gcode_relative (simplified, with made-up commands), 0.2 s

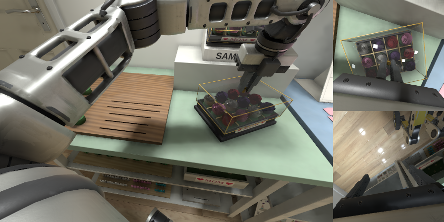R 221 -360 93, 0 0 -100, 0 100 0, 110. L 529 29 122, 18 9 -98, 45 -89 0, 11. Base. Head 32 42. Camera 111 44 343, 62 39 -68, 53 -85 0

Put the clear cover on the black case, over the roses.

T2 G91 G1 X0.1 Y-0.2 Z-5.2 A0.0 B0.0 C0.0 S0.2
